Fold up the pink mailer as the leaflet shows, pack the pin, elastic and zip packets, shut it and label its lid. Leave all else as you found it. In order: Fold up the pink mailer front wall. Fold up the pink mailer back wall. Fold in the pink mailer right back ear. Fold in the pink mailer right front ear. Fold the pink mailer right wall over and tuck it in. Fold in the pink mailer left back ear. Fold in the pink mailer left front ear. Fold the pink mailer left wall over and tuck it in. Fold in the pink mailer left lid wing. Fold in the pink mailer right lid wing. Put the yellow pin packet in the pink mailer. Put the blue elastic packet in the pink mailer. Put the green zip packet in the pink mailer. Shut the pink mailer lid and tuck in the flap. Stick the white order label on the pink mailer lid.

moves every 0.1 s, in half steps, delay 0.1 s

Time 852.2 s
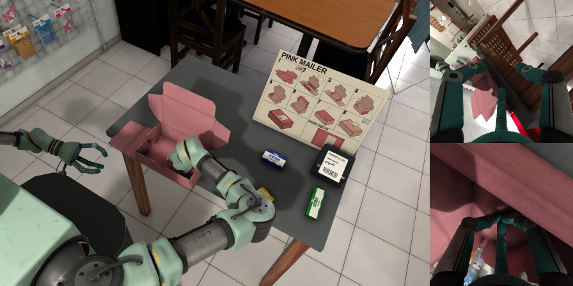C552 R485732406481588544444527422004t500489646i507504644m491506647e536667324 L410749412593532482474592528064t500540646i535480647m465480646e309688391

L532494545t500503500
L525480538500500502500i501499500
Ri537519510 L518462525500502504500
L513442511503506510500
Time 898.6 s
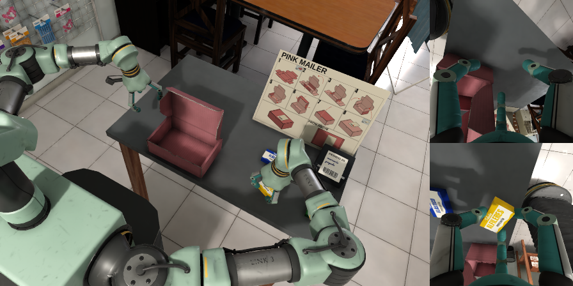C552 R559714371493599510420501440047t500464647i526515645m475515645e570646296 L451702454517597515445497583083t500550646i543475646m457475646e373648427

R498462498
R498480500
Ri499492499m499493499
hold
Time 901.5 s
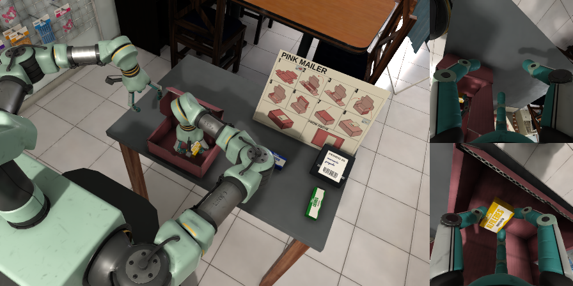C552 R496724416508599513412500548047t500464647i526515645m475515645e537659353 L451702454517597515445497583083t500550646i543475646m457475646e373648427

R500528498
hold
hold
hold
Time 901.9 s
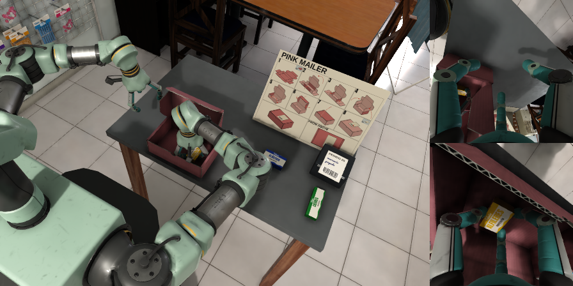C552 R496730416508599514412500548047t500464647i526515645m475515645e536664353 L451702454517597515445497583083t500550646i543475646m457475646e373648427

R502498496500502500500t500509498i498495499m500496500
Rt500503499i500498500m500498500
Rt500499500i501500500m499500500
Rt500498500i502501500m498501500
Rt500497500i504501500m497501500
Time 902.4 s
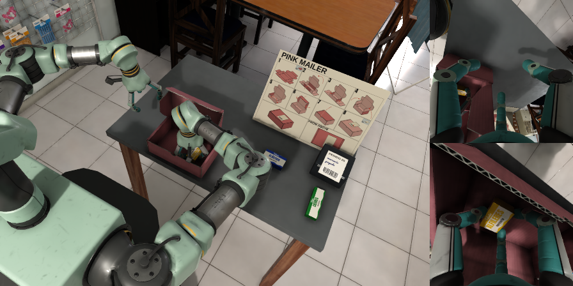C552 R496730416508599513413500548049t500463647i526516646m474515646e536664353 L451702454517597515445497583083t500550646i543475646m457475646e373648427

Rt500496500i505502500m496502500
R500496498t500492500i511505501m490505500
Rt500495500m490505501
hold
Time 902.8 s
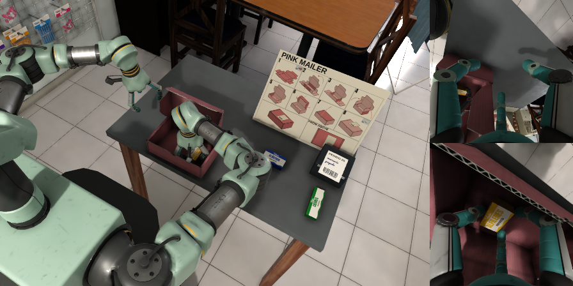C552 R496730416508599514413500548060t500458647i531519646m469518646e536664353 L451702454517597515445497583083t500550646i543475646m457475646e373648427

Rm496502500
R500494496i502501500
R500480496m499501500
R500460496
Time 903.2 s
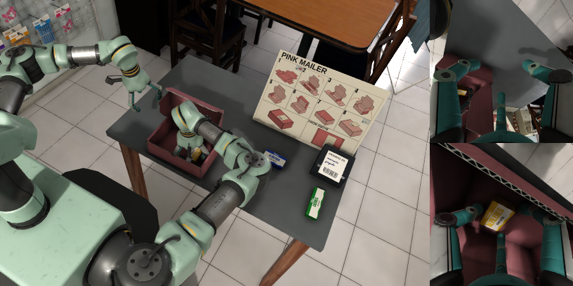C552 R496730416508599514413500548072t500455647i538522646m462522646e536663353 L451702454517597515445497583083t500550646i543475646m457475646e373648427

R500428498
R499404494
R492390481
R491394463500496500500
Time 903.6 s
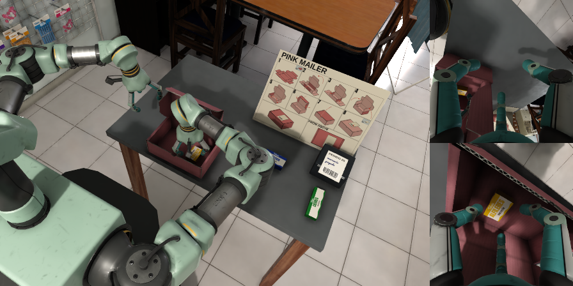C552 R496721416508599514412500548073t500455647i538522646m461522647e537657354 L451702454517597515445497583083t500550646i543475646m457475646e373648427

R507420445498484500500
R533448435496470498500
R558476431496460496500
R570490432496456496500
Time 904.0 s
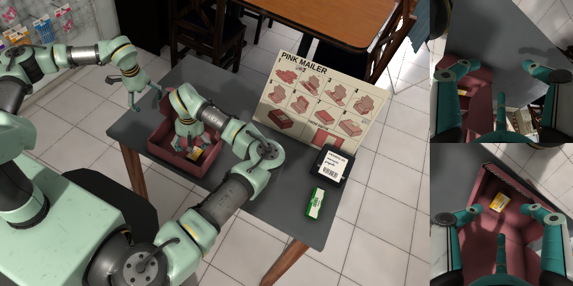C552 R497706409507599514409501542073t500455647i538522646m461522647e542648350 L450702454517597515445497583083t500550646i543475646m457475646e373648427

R577496435496454496500
R577496441496452496500
R578498453496452496500
R581498467496452496500
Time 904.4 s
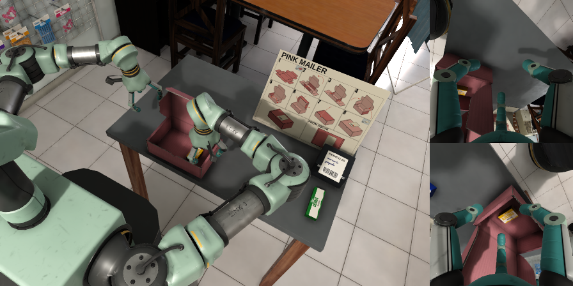C552 R509705398506599513401504516073t500455647i538522646m461522647e553645338 L451702454517597515445497583083t500550646i543475646m457475646e373648427

R585498483497454494500
R590498496497454494500
R591498508498452496500
R594498516498452496500
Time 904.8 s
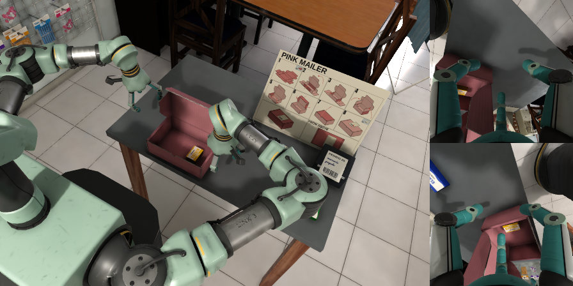C552 R523705394505599513401506489073t500455647i538522646m461522647e559642328 L451702454517597515445497583083t500550646i543475646m457475646e373648427

R594496520498452496500
R594496520498452496500
R594496520497452494500
R592496522499452494500
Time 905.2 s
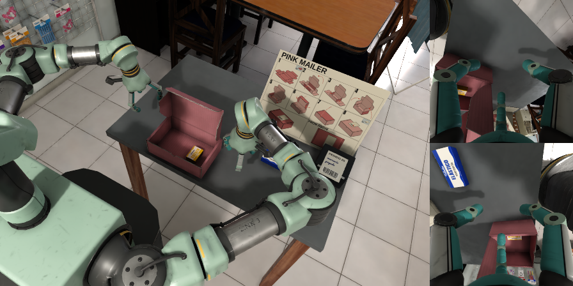C552 R539705397503599512408507462073t500455647i538522646m461522647e561641324 L451702454517597515445497583083t500550646i543475646m457475646e373648427

R591498526500452496500
R589498531500452496500
R587498535500452496500
R586498539499452494500
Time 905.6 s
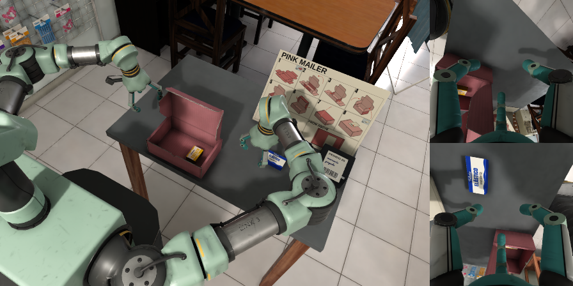C552 R555705402501599512422509438073t500455647i538522646m461522647e561640324 L451702454517597515445497583083t500550646i543475646m457475646e373648427

R584504541499452494500
R576516540500456496500
R553534528500468496500
R527544514
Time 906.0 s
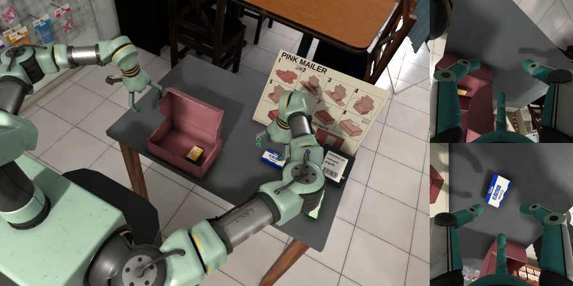C552 R569707409500599511442509419073t500455647i538522646m461522647e557641332 L451702454517597515445497583083t500550646i543475646m457475646e373648427

R508536503
R502518498502498500500
hold
hold
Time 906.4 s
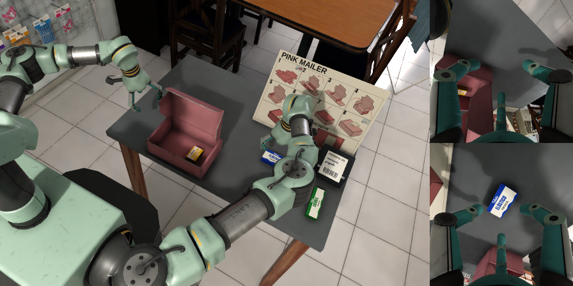C552 R573713411501599511449510415073t500455647i538522646m461522647e554645336 L451702454517597515445497583083t500550646i543475646m457475646e373648427

hold
R498512496t500496500i504502500m496502500
R498530496t500491500i509505500m492505500
R498548496i508504500
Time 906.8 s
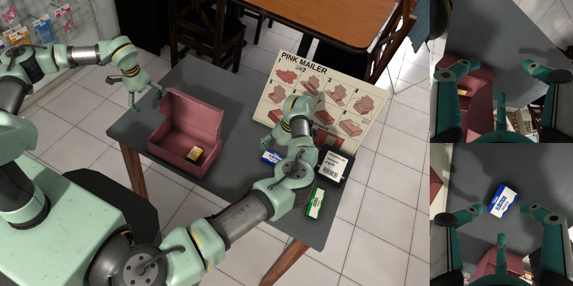C552 R573713411500599512449510415075t500454647i539523646m461523647e554645336 L451702454517597515445497583083t500550646i543475646m457475646e373648427

R498560496
R498562496t500498500i502501500
R498558496
R498548498
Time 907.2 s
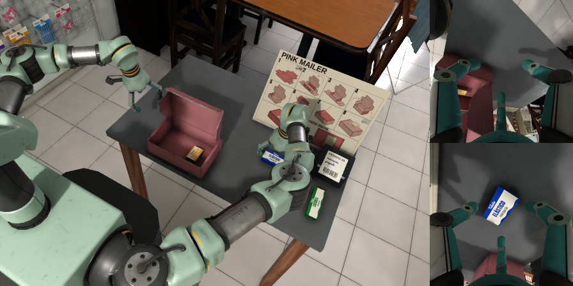C552 R573723411500599512449510415091t500446647i547527646m454527647e554651336 L451702454517597515445497583083t500550646i543475646m457475646e373648427

R498538498
R498522496
R498510496
hold
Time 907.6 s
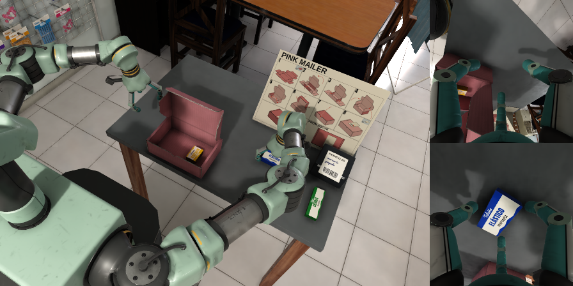C552 R573731411500599512449510415091t500446647i547527647m454527647e552656337 L451702454517597515445497583083t500550646i543475646m457475646e373648427

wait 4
R498496496
hold
hold
Rt500508500i493496500m507496500
R498496496t500512500i489494500m510494500
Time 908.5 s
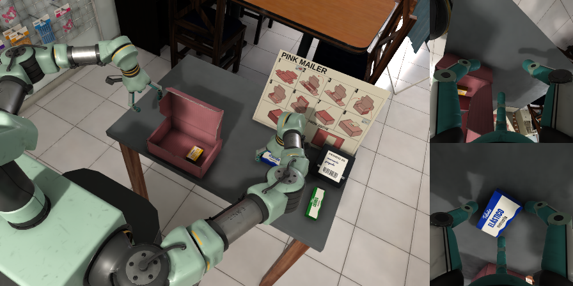C552 R573731411500599512449510415089t500448647i546526647m455526647e552656337 L451702454517597515445497583083t500550646i543475646m457475646e373648427

Rt500512500i489494500m510494500
Rt500512500i490494500m510494500
Rt500502499i497498499m503498499
Rt500505499i494496499m506496499
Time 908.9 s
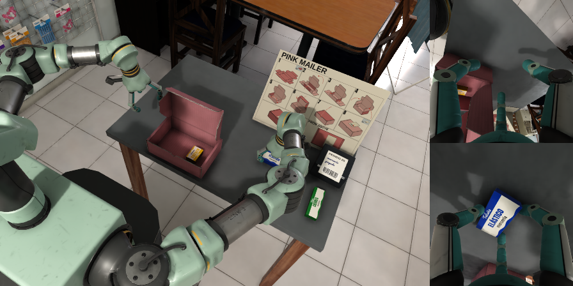C552 R573731411500599512449510415067t500459647i536521647m464521647e552656337 L451702454517597515445497583083t500550646i543475646m457475646e373648427

Rt500508497i490493497m510494497
Rt500508498
Rt500511498i490493498m509493498
Ri492493498m506493499
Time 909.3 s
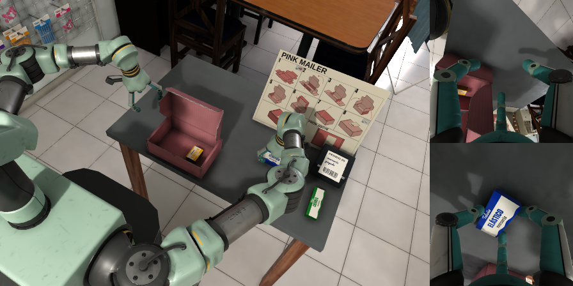C552 R573731411500599512449510415061t500458646i532520646m469520645e552656337 L451702454517597515445497583083t500550646i543475646m457475646e373648427

Rt500512498
Rt500511498i495492498
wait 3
Rm504492498
R498490496
R498478496
R498456496i496491498
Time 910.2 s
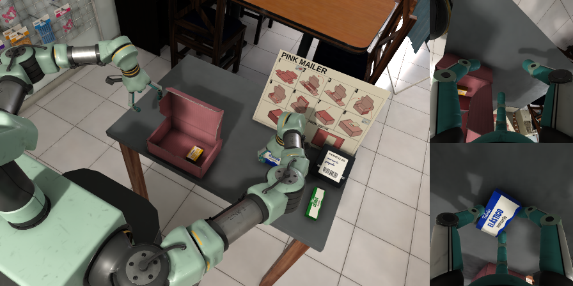C552 R573731411500599512449510415060t500459646i530520646m470519646e552656337 L451702454517597515445497583083t500550646i543475646m457475646e373648427

R498434496
R498416496
R498406496i493494498m507494498
R498410496
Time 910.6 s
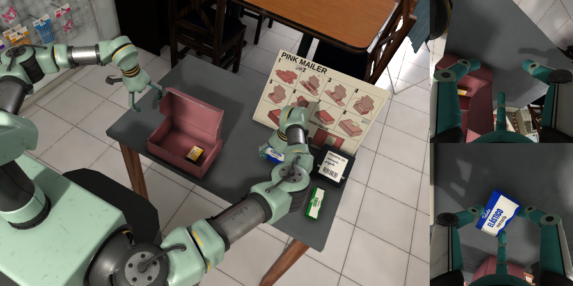C552 R573722410500599512449510415060t500458647i531519646m470519646e554650336 L451702454517597515445497583083t500550646i543475646m457475646e373648427

R498426496
R498450496
R498472498
hold
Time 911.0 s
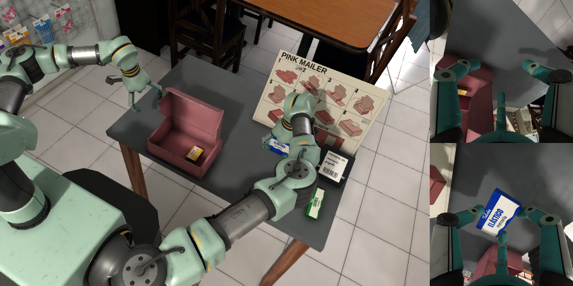C552 R573709410500599512449510415059t500459647i530520646m471520646e555643335 L451702454517597515445497583083t500550646i543475646m457475646e373648427

hold
hold
R481494486500508500500
R462490475500518500500
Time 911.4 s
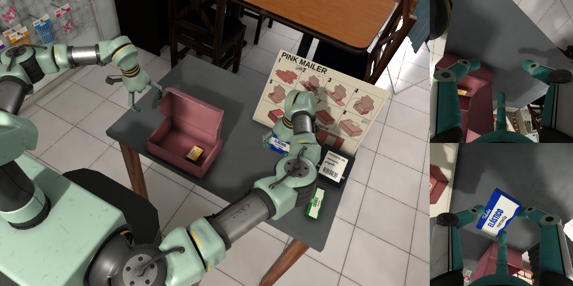C552 R572708410500599512448510415059t500459647i530520646m471520646e555642334 L451702454517597515445497583083t500550646i543475646m457475646e373648427

R436486461500530502500
R416484453500538502500
R401486448502542504500
R395486451502546504500
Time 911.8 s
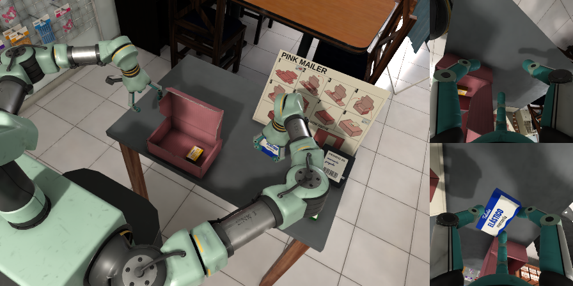C552 R562707405502599512435510425059t500459647i530520646m471520646e559640328 L451702454517597515445497583083t500550646i543475646m457475646e373648427

R392490457502546504500
R388494463500548504500
R387496468500548504500
R387498470501548506500
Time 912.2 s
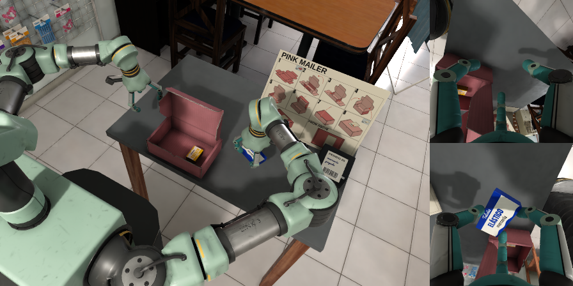C552 R544705398503599513417510445059t500459647i530520646m471520646e562639323 L451702454517597515445497583083t500550646i543475646m457475646e373648427

R387496471503546506500
R388496475503546506500
R388498485502546504500
R391498497502548504500
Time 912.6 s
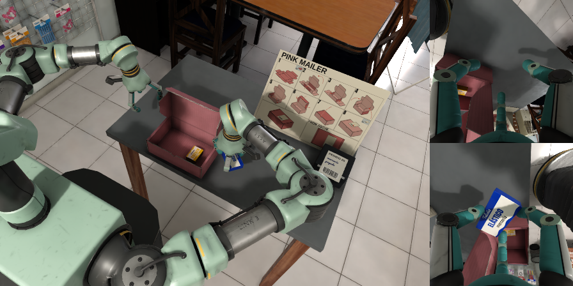C552 R523705394504599513404508473059t500459647i530520646m471520646e559641327 L451702454517597515445497583083t500550646i543475646m457475646e373648427

R395498519502548504500
R401496537503548506500
R404498550503546506500
R405498558503546506500
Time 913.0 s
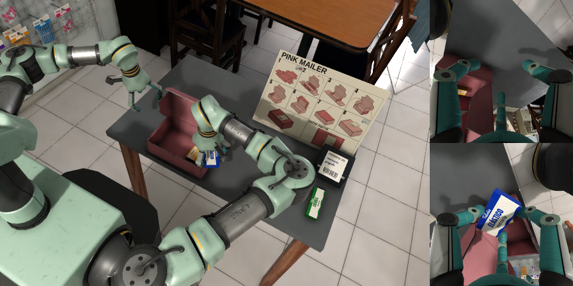C552 R508705398505599513400506497059t500459647i530520646m471520646e554643336 L451702454517597515445497583083t500550646i543475646m457475646e373648427

R405498562504546504500
R405496564504546504500
R405498564504546504500
R409502564504546504500
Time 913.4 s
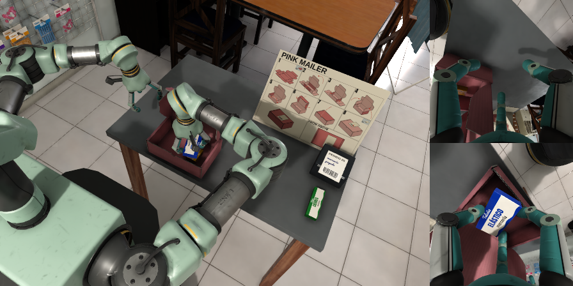C552 R490705410507599513404503527059t500459647i530520646m471520646e537646354 L451702454517597515445497583083t500550646i543475646m457475646e373648427

R421522565504542504500
R439544563504536504500
R466570553
R491584541502512502500
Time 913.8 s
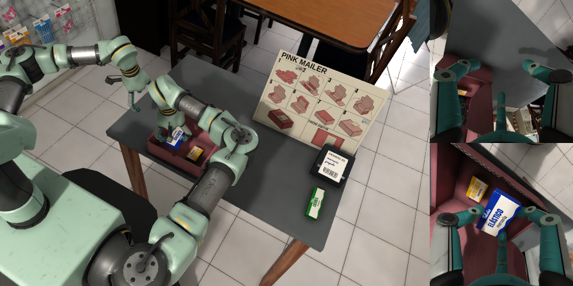C552 R479710420508599513411501546059t500459647i530520646m471520646e526649362 L450702454517597515445497583083t500550646i543475646m457475646e373648427

R506588522
R507582509
R504566500
R500548498
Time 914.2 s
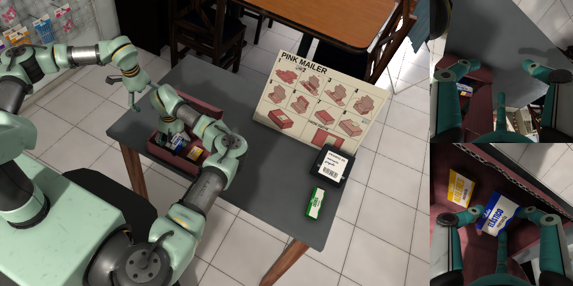C552 R480725425507599513413500549059t500459647i530520646m471520646e521659364 L451702454517597515445497583083t500550646i543475646m457475646e373648427

R500526496
R500512496
hold
hold
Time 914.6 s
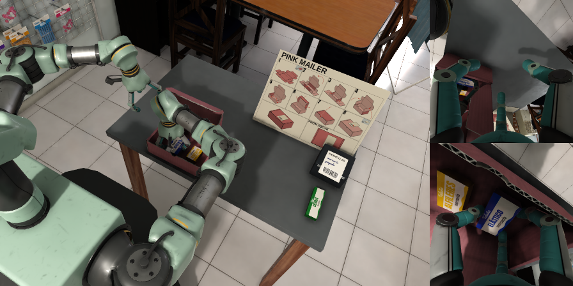C552 R480730425508599513413500549058t500459646i529520645m472520646e520663363 L451702454517597515445497583083t500550646i543475646m457475646e373648427

hold
Rt500508499i496495499m503495499
Rt500503500i499498500m501498500
R500498496t500499500i501500500m499500500
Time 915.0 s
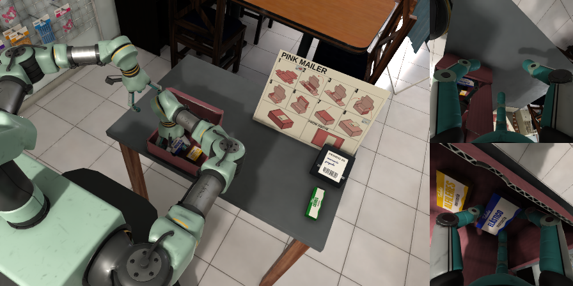C552 R480730425508599513413500549058t500459646i529520645m472520646e520664363 L451702454517597515445497583083t500550646i543475646m457475646e373648427

Rt500498500i502501500m498501500
Rt500497500i504501500m497501500
Rt500496500i505502500m496502500
Rt500490500i512505501m487506500
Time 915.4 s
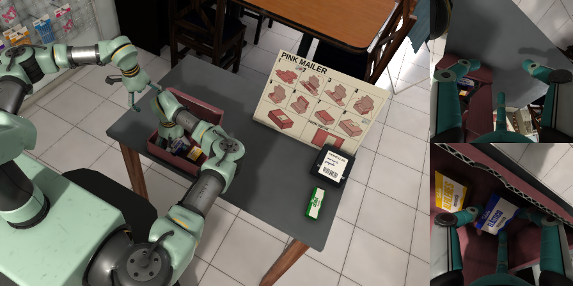C552 R479730425508599513413500549064t500456647i531522645m470521646e520664363 L451702454517597515445497583083t500550646i543475646m457475646e373648427

Rt500493500i511504501m488505500
Rt500497500i510503501m490503500
Ri507501500
R502494496i506501500
